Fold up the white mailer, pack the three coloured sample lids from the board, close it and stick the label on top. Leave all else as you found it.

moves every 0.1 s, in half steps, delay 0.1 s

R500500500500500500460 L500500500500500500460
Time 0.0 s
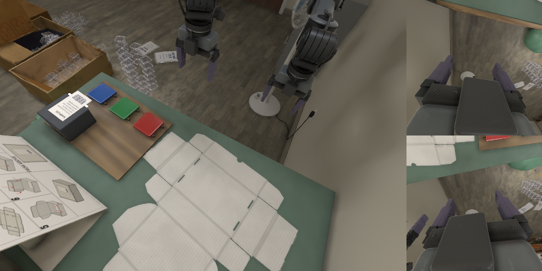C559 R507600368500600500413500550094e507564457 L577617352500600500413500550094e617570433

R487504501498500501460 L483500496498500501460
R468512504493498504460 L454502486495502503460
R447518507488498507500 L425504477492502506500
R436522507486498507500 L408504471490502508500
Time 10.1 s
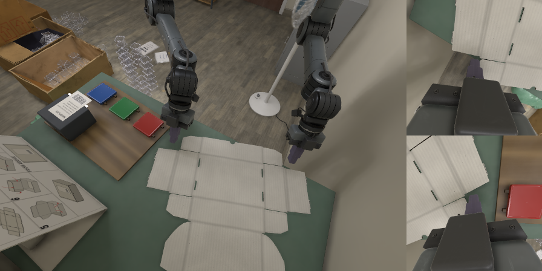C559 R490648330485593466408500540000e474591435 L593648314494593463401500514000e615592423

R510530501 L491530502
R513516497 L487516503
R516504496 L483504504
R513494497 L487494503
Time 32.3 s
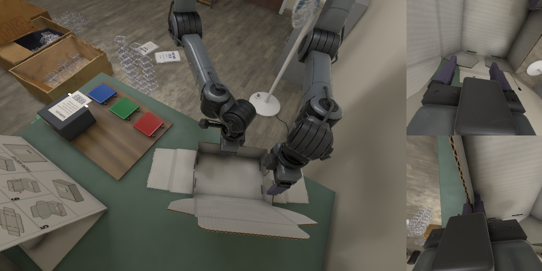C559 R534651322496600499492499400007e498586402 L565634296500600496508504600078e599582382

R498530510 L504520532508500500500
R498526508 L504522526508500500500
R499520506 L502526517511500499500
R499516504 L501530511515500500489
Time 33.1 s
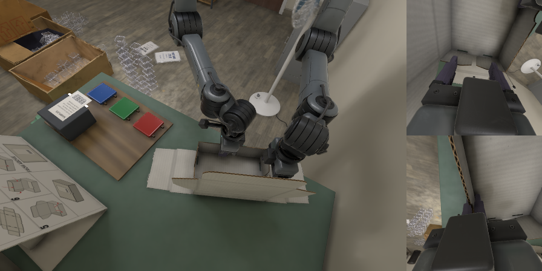C559 R534651322496600500492500400007e498586401 L566636300500600501507499600065e599582383

L501526504506502500500
hold
hold
R500500502
hold
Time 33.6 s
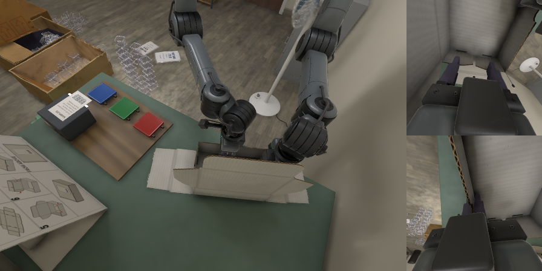C559 R534651322496600500492500400007e498586401 L566636300501600501507499600065e599582383

hold
hold
hold
R498500500500500500517
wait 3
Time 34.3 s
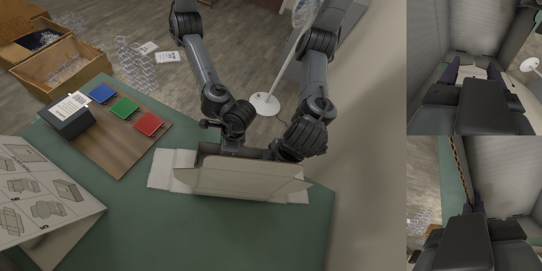C559 R534651322496600500492500400007e498586401 L566636300501600501508499600065e599582383

hold
hold
R498494501498500500500
R495474503490498498500
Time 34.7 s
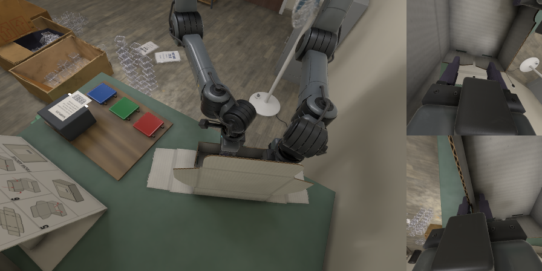C559 R534650322496600500492500400024e498586402 L566636300501600501508499600065e599582383

R491452504483498496500
R485428502477500494500
R479416501477504494500
R469432500483514496500
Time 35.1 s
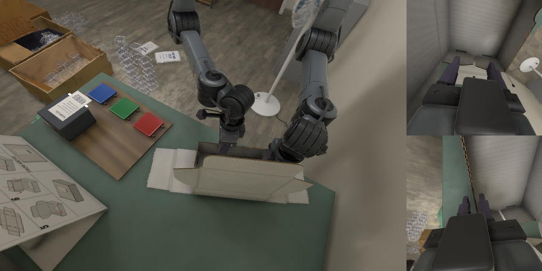C559 R531638323500599486492486401024e496589411 L566636300501600501508499600065e599582383

R459458498489524493500
R452478496496530493500
R447490497500534494500
R445494496500536494500
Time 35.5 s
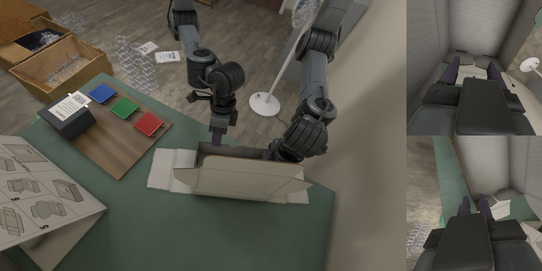C559 R523629322502598479473480406024e495591416 L566636300501600501508499600065e598582383

R443498496500534494500
R443500496500534494500
R443500496500536494476
R443500496500536494500
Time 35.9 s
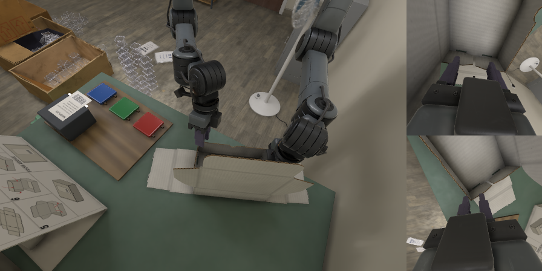C559 R511628321501598478448482417024e494591419 L566636300501600501508499600065e599582383

R444502494501534494500
R446508493501534494500
R447510491499534496500
R447514489499534496500
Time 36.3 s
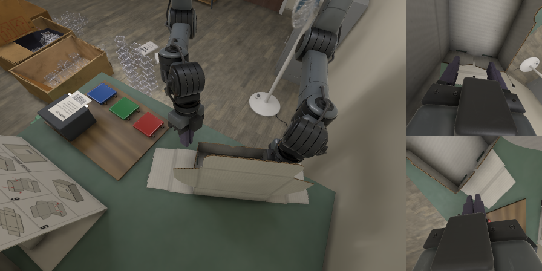C559 R499629319501598479427486433000e492591419 L566636300501600501508499600065e598582383

R450518487500534494500
R450520485500536494500
R450522485500536494500
R451522483500534494500
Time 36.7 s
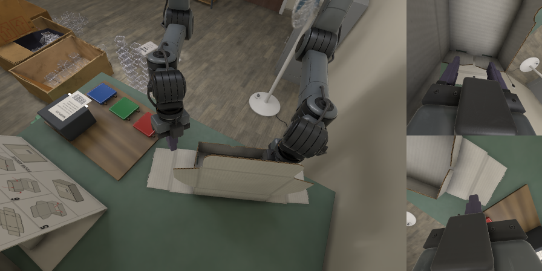C559 R488633316499598478411489455000e490591416 L566636300501600501508499600065e598582383

R450522485500534494500
R451522483500534494500
R450522485500534494500
R450522485500534494500
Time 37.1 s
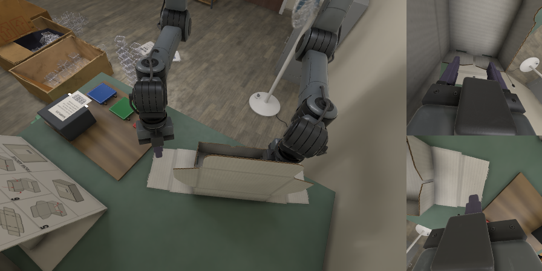C559 R477639312499598479402495480000e488590413 L566636300501600501508498600065e598582383

R452522486500534494500
R456520485500532494500
R462516488501526496500
R479508495500514498500
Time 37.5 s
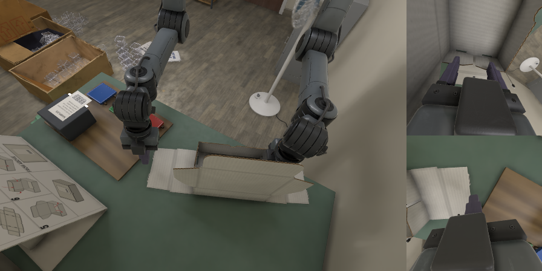C559 R467643308499598479400500505000e486588408 L565636300501600501508498600065e598582383

R492502500
hold
hold
R504522499
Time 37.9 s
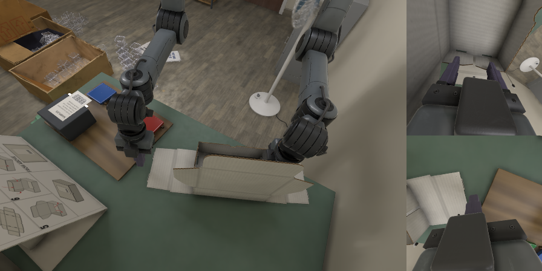C559 R466644308499598479400500509000e486588408 L565636300501600501508498600065e598582383

R509544498
R508542500
R508530500
R515516500
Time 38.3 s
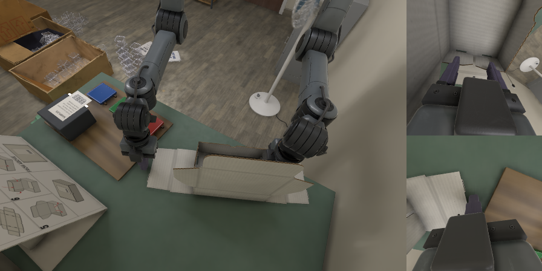C559 R468652307498598479400500509000e485588407 L565636300501600501508498600065e598582383

R519504499
R516494500
R508486500
R506474500
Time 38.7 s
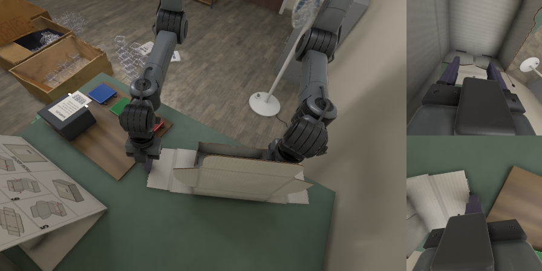C559 R470651307498598479400500509000e486588408 L565636300501600501508498600065e599582383

R511466499
R519462499
R525460498
R534464496
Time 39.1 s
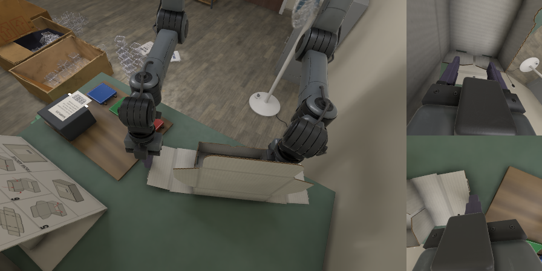C559 R472643307498598479400499509000e487589408 L565636300501600501507499600065e599582383

R538468495
R540474496
R534484496
R504502499
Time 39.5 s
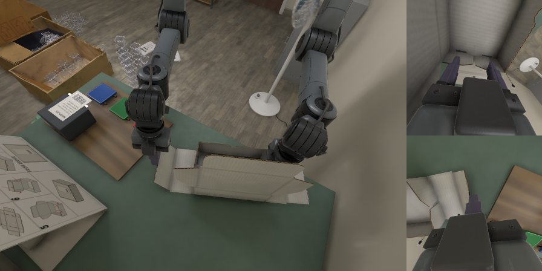C559 R479636307498598479400499509000e488588408 L565636300501600501507498600065e599582383

R475518502
R455538505
R453552505
R466558504
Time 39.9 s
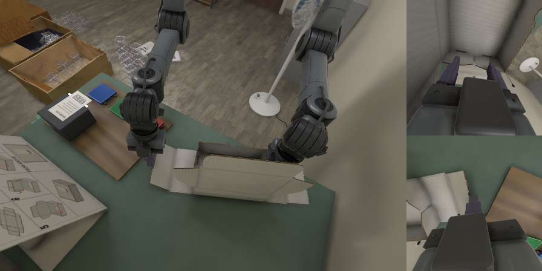C559 R472644307498598479400500508000e487588408 L565636300501600501508498600065e598582383

R483552504
R500534502
R515512500
R527484499
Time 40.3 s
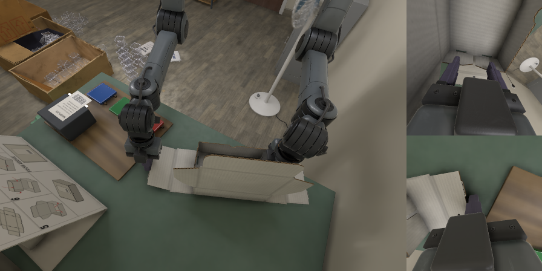C559 R471651307498598479400500509000e486588407 L565636300501600502508498600065e598582383

R537464499
R542456498
R542456498 L502526507
R542454496
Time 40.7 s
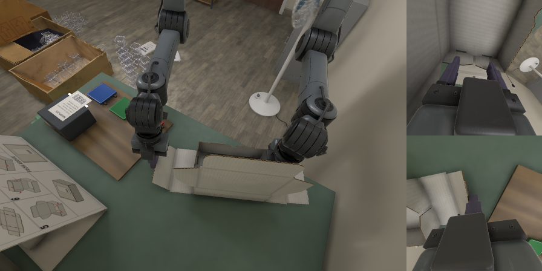C559 R478642306498598479400500509000e488589408 L565636300501600501508498600065e598582383

R544450497
R552452497
R555458495498500500500
R557464494487500501500
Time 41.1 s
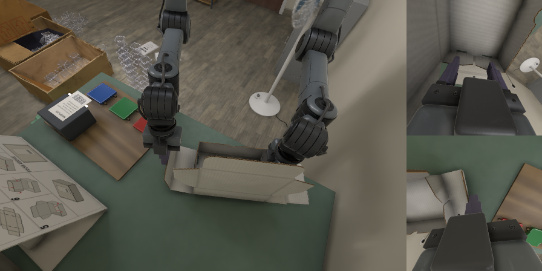C559 R489632306498598479400500509000e489588408 L565636300501600501508499600066e599582383

R557468496474500504500
R556476498468500502500
R556484498468500502500
R560490499468500502500
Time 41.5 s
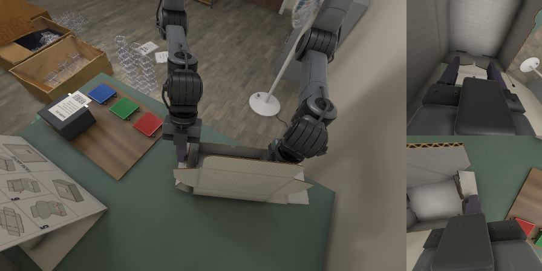C559 R501626304496591458400500509000e484590415 L565636300501600501508499600065e598582383

R558496498470498503540
R537502501483498502540
R512504503494500500540
R501504504500500498540
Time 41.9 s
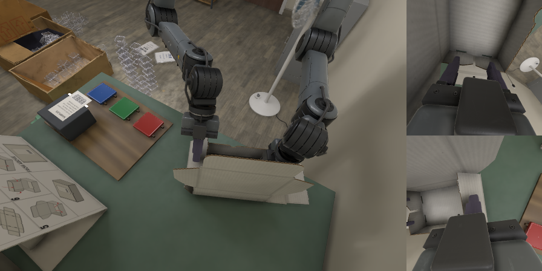C559 R509625304495583445400500509000e476589416 L565636300501600502508498600065e598582383

R499504504502500499540
R499502504500500500540
R499502504500500500540
hold
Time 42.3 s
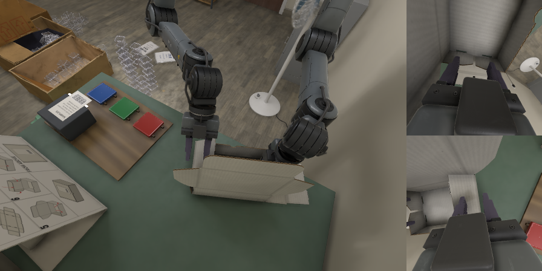C559 R509625304495584445400500509054e476589417 L565636300501600501508499600066e598582383

hold
hold
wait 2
R500520498
R500536494
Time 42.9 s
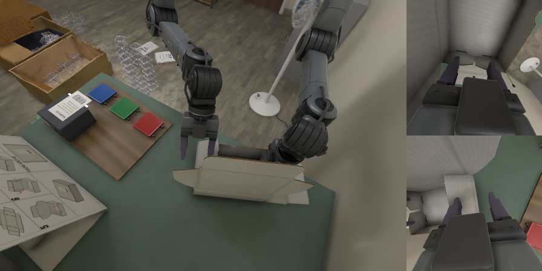C559 R509625304495584446400500509065e477590417 L565636300501600501508499600066e599582383

R498546491
R496550491
R495552488
R495550488500500502500
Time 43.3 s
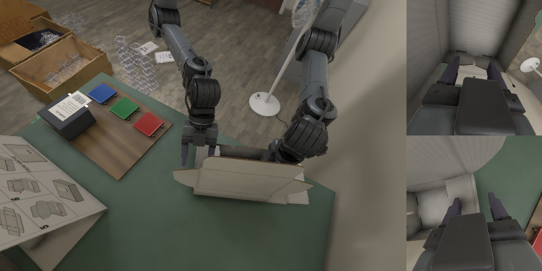C559 R510635302496584446400501509065e479590416 L565636300501600501508499600066e599582383

R496532493
R496512499
hold
R498502501500500500465
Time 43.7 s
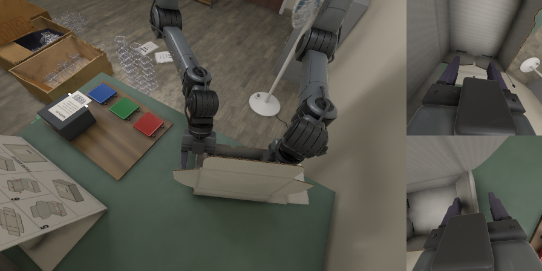C559 R509640301496584446400500509065e480590415 L565636300501600501508499600066e599582383

hold
hold
hold
R493502502
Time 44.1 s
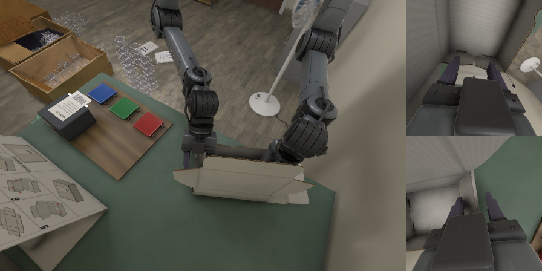C559 R510640300496584445400501508039e480590415 L565636300501600501508499600066e598582383

hold
R491502502
R494514500
R494528500
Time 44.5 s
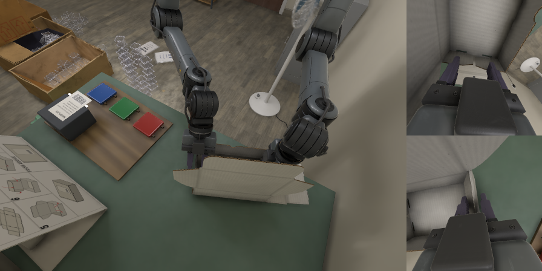C559 R510641300496584445400501508030e481590415 L565636300501600501508499600066e598582383

R493536502
R495536505
R495526505501500502470
R493512504
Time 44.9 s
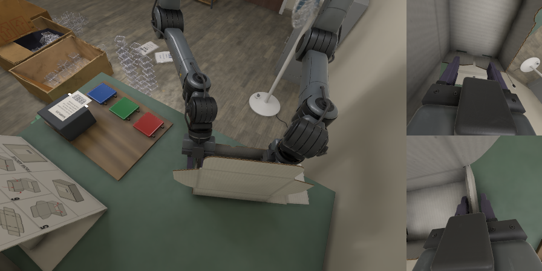C559 R510647300496584445400501508031e481590415 L565636300501600501508499600066e598582383

hold
R493506504
hold
R489504503501502502500
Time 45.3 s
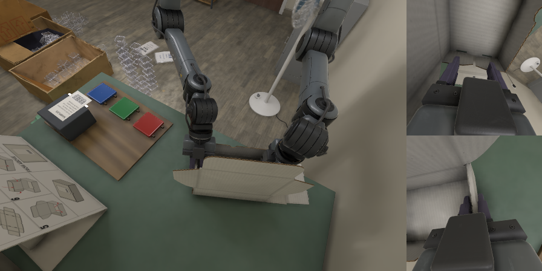C559 R510647300496584445400501508015e482590415 L565636300501600501508499600066e598582383

hold
hold
R491502504
R486502505
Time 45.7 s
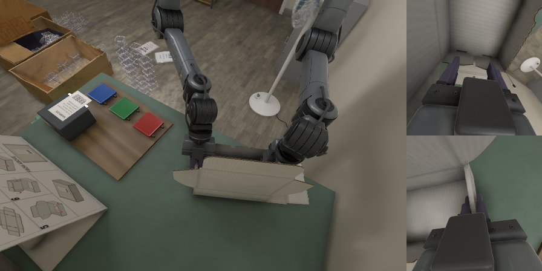C559 R510647300496584445400500509013e481590415 L565636299501600501508499600066e598582383

R484502504
hold
R484500504
hold
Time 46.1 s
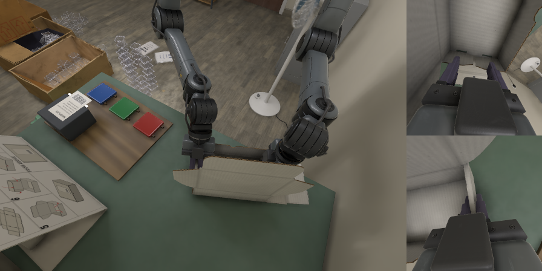C559 R509648300495584445400500509013e481590415 L566636299501600501508499600066e598582383

hold
hold
R484500504
hold
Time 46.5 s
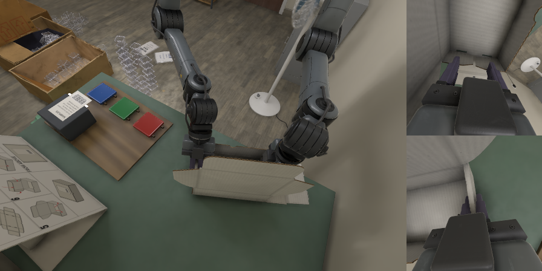C559 R509648300495584445400500509012e481590415 L566636299501600501509499600066e598582383

R484502504500500500508
R488506505
R491514504
R493520504
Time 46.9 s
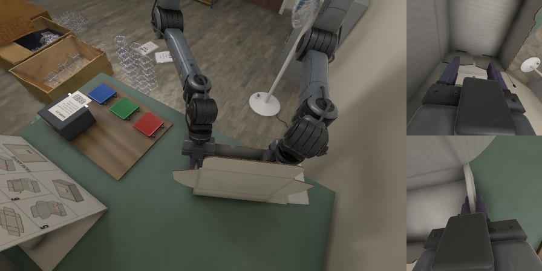C559 R509648300495584445400500509012e481590415 L566636299501600501508499600066e598582383

R493524504
R492528506502500500508
R492532506
R493532504
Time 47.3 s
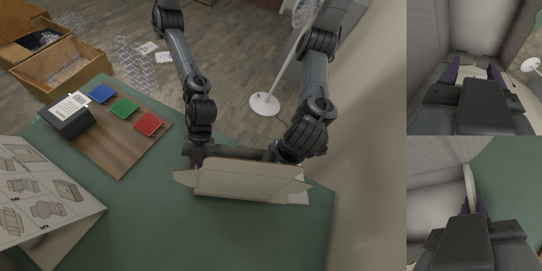C559 R509649300496584446400500509014e482590415 L565636299501600501508499600066e599582383

R493536504
hold
R495532505
hold
hold
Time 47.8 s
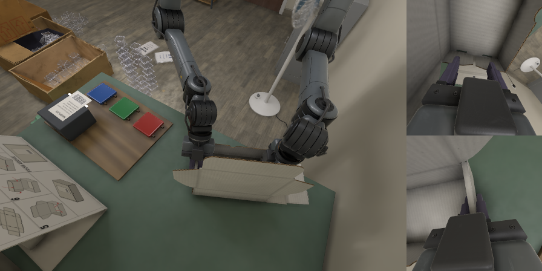C559 R509649300495584447400500509014e482590414 L565636299501600501508499600066e599582383

R491524504498500501490
R489514503
R484506504
R483498504
hold
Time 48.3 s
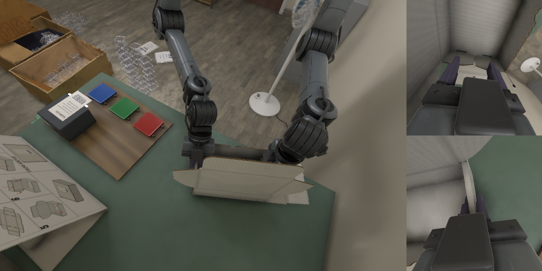C559 R509649300495585447400500509013e482590414 L566636299501600501508499600066e598582383

hold
hold
hold
R493500502496498499508
R496502501
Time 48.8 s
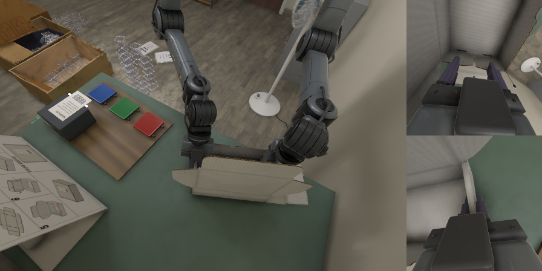C559 R509649300495585447400500509013e482590414 L565636299500600501509499600066e598582383

R498506501
R498512501
R498516501496498501508
R498522501
